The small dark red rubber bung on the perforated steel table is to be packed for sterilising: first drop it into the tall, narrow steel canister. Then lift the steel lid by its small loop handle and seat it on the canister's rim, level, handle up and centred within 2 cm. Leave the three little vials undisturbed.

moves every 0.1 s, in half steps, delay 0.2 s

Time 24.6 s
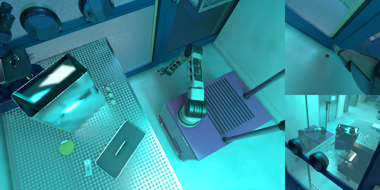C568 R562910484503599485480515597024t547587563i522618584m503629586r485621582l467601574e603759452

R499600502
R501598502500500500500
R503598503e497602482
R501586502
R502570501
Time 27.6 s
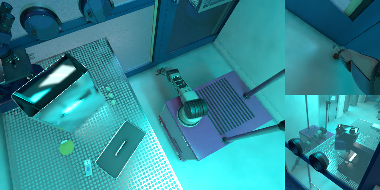C568 R558962512504598483481517597024t547587563i522618584m503629586r485621582l467601574e573828433

R507504496e523508500
R513502491
R514500485
R513500483
R515500483
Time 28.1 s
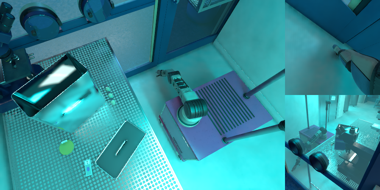C568 R560965509503599483481517597024t547587563i522618584m503629586r485621582l467601574e577828434

R515502483
R514502485
R514504485
R511496489
R509486490
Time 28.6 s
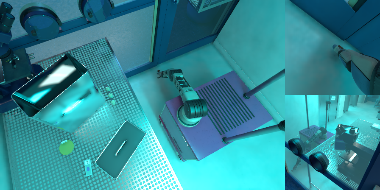C568 R563966505503599483481517597024t547587563i522618584m503629586r485621582l467601574e581825436

R502472499
R493460509
R486458515
R486462515
R489474511
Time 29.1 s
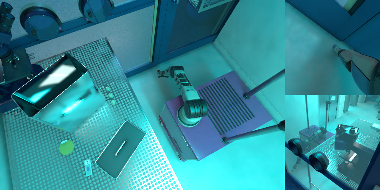C568 R563960505503599484480517597024t547587563i522618584m503629586r485621582l467601574e582818440

hold
hold
hold
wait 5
R499502504
R487520517
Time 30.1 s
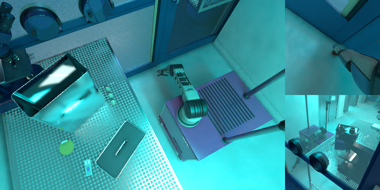C568 R561956507503599483480517597024t547587563i522618584m503629586r485621582l467601574e579813442

R473542530
R476542520
R491528502
R506514493
R509510490
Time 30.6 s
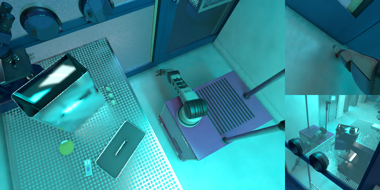C568 R557964512504598483481517597024t547587563i522618584m503629586r485621582l467601574e575828433

R509506490
R511506489
R512504487
R513504485
R514504485
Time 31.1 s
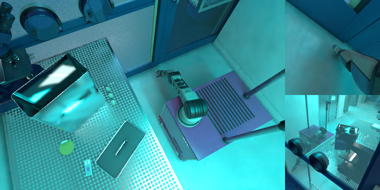C568 R560967509503599484480516597025t547587563i522618584m504631583r485621582l467601574e577830433

R513504485m500497503
R512504487
R512504487m501496504
R511498489
R512488487m501497504
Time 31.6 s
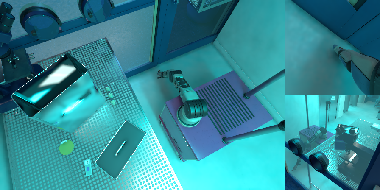C568 R563968505503599484481516597025t547587563i522618584m503630584r485621582l467601574e581828435

R503472497m501497504
R491456510m500501500
R479452523m500501499
R472456532m500502498
R476470526
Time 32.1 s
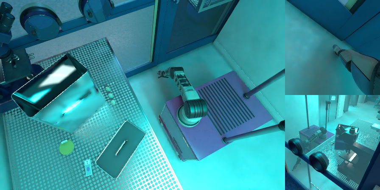C568 R563961505503599484480517597023t547587563i522618584m504628587r485621582l467602574e581820439

R485484517
R495494505i500499500
hold
hold
Ri500504495
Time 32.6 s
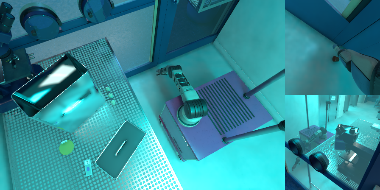C568 R559956510503599483481517597024t547587563i522617586m504629586r485621582l467602573e577816440

hold
R502516501498502499500
R504542501496506499500
R502546499
R504534495
R510518493
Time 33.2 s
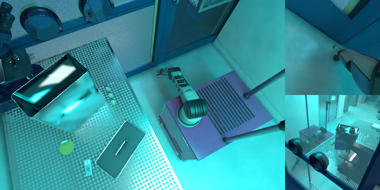C568 R560963510504598481483519597024t547587563i522618585m504629586r485621582l467602573e575827434

R516506488
R518498486m499498502
R519498485
R519498485m498498502
R518500486
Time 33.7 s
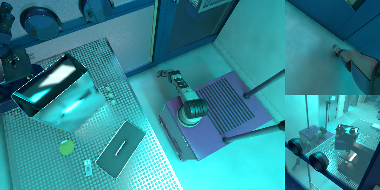C568 R563966507504598482483518597024t547587563i522618585m505630584r485621582l467602573e578827435

R520502487
R520502487m499498502
R518504488
R518506488m500498502
R519498491e511494505
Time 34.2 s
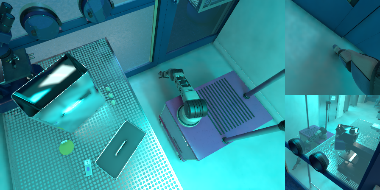C568 R568966504503598482483518597024t547587563i522618585m503629585r485621582l467602573e583824437

R517486492l500500499e507478512
R507472498m501500500e501464519
R495462505m501501499l499501498e492456521
R485456525l499502497
R478460548
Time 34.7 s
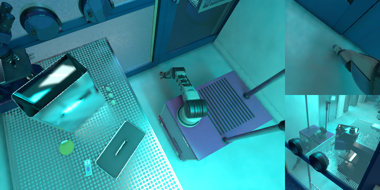C568 R571964502503598482483519597023t547587563i522618585m503628587r485621582l467601574e585820440

R483470547
R494484523
R500494508
hold
hold
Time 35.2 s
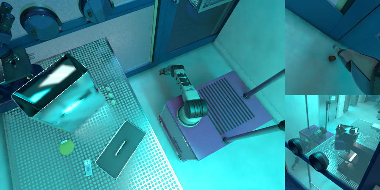C568 R567956511504598481483519597024t547587563i522618584m504629586r485621582l467601574e582815441

hold
R511524499500504500500
R521548500499508502500
R513550497
R503534497
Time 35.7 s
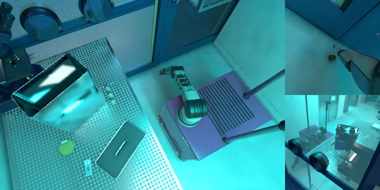C568 R569960511503598481485519597024t547587563i522618584m504629586r485621582l467601574e582818440

R494522490
R494512486
R493508481i501502497
R491506479498500499500
R491496481488500497500i502501498
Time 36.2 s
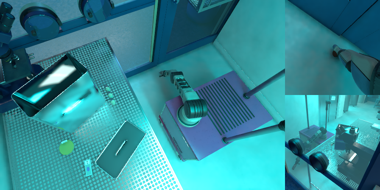C568 R569968508502598482487519597025t547587563i521620582m503629585r485621582l467601574e583830433

R492488485478500496500i501497502
R494482492474498497500i501500499
R494478492474500497500
R492478485474500495500i500503496
R489480480476500495500
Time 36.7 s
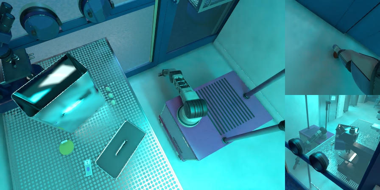C568 R567965505504594467487533593024t547587563i522618585m504629585r485621582l467601574e580829434

R486484477482500499500i500502497
R486488475486500498500
R488492476
R490496476
R491498479498500501500
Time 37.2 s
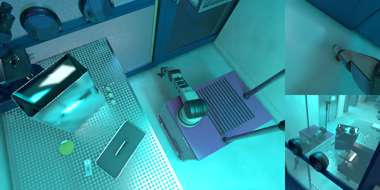C568 R564962498507587451488549586024t547587563i522618584m504629585r485621582l467602574e577826435

R494494486
R499486498500500500500
R500476506502500501500
R490464514508500502500
R478458512514500502500
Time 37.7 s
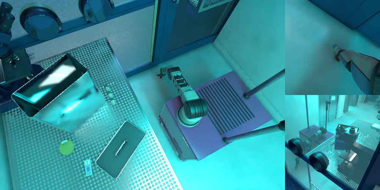C568 R562960495507587451488550586024t547587563i522618584m504629585r485621582l467602574e575820438

R481460509514500502500
R495470503510500501500
R502482501
R500492500502500501500
R500498500
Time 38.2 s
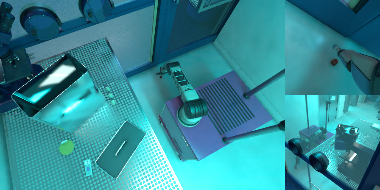C568 R559951498506591460488541590024t547587563i522618584m504629585r485621582l467602574e571806443

hold
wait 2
Rt502499501i500501499l500501499
Rt515484510i499494506m500495506r501499502
Rt518460525i497483514m500483513r502491509l501499501
Rt501436537i496479516m500471517r503481515l505494506
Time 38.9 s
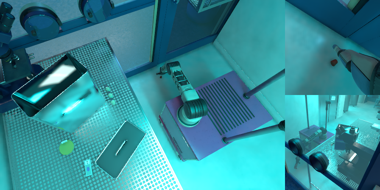C568 R559951498506591460487541591025t548586563i522618585m504629586r485621582l467602574e571806443

Rt465422534i497479513m500468514r504475516l507490510
Rt454436520i498485508r503477512l508489510
Rt462463506i499491504m499488503l505491507
Rt482481498l503495504
Rt490492498
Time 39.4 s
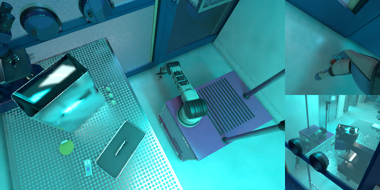C568 R559951498506591460487541591081t523497605i518590604m504592605r489592602l475590584e571806443

R503500505504504499500m500499500r500499500
R506508514515510500500
R507514519521516500500t498500500
R509514519525520501500
R507512519525520499500
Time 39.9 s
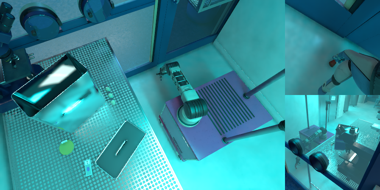C568 R560953500504594466492534594081t513489603i518589604m503590605r490590602l476588585e570807443

R508514517525520499500
R505512518527520499500
R508514517527522499500
R508514517523518500500
R506512516519514499500
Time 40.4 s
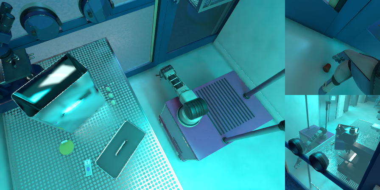C568 R562957506500599488511512599081t512490603i518589604m503590605r490590602l476588585e560814437

R503506513513510499500
hold
hold
hold
R502508501500502500500
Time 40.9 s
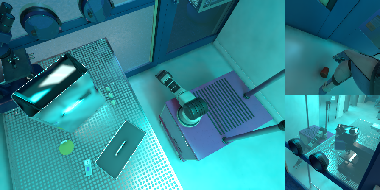C568 R564960509500600500521500598081t512490603i518589604m503590605r490590602l476588585e552824429

R502518501500506500500e502534480
R502522501500508500500e511536482
R499524498e532524498
R497530487e558514514
R500532479e576508524
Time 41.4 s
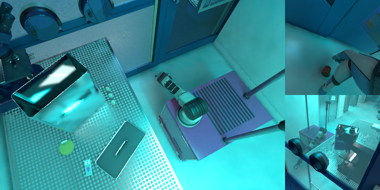C568 R564964509500600500525500597081t512490603i518589604m503590605r490590602l476588585e553829426

R500522485e587506524
R499504498e566504516
R498496506e535502508
Re514502502
hold
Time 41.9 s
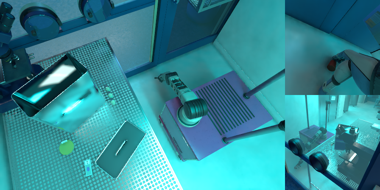C568 R563969507500600500526500597081t512490603i518589604m503590605r490590602l476588585e571831431

R499498498
hold
Rt500502501i500499501m500498500r500498500l500498501
R499498498t500510501i500490501m500490500r500490500l500492504
R498500493t500511501i500488501m500488500r500488500l500491505
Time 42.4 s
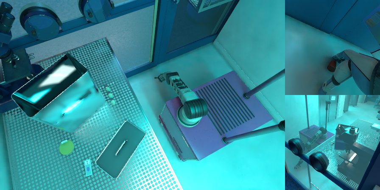C568 R563969507500600500525500597081t512490603i518589604m503590605r490590602l476588585e573831431

R498500491t500513500i500489500m500488500r500489500
R498498491t500511500i500490500m500488500r500489500l501493503
R498496493t500512500i500489500m500488500r500488500l501491502
Rt500514500i500488500m500488500r500488500l501490501
Rt500512500i500489500m500488500r500488500l500487500
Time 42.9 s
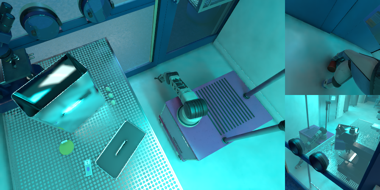C568 R562970505500600500525500597055t513506604i518573606m503573605r490574602l477577591e572830431

Rt500510500i500488500m500488500r500488500l500489500
Rt500510500i500488500m500488500r500489500l500488500
Rt500508500i500493500m500494500r500494500l500495500
Rt500501499i500498499m500499499r500494500l500494500
Rt501511497i500494498m500498498l500495500
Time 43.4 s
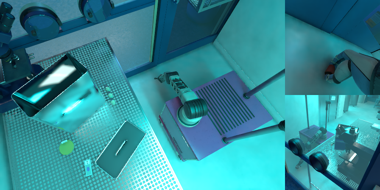C568 R562969505500600500525500597024t512520605i518557606m503557606r490555602l477558592e572830432

Rt502521493i499488496m500494497
Rt503526490i499486495m500493497
Rt503525491
Ri500483495m501491497r500498500l500498500
Rt502523492
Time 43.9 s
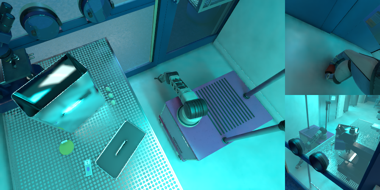C568 R562970505500600500525500597021t513523604i517557605m503557605r490551602l477553592e572830432

hold
hold
hold
hold
R501486498
R501474498
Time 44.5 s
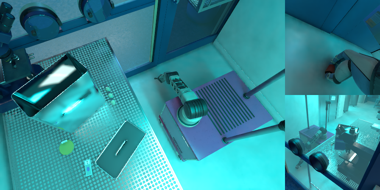C568 R562970505500600500525500597021t513523604i518556606m504557605r490549602l477551592e572830432

R499460496
R498450491
R498442491500502500500
R500444492
R501466496
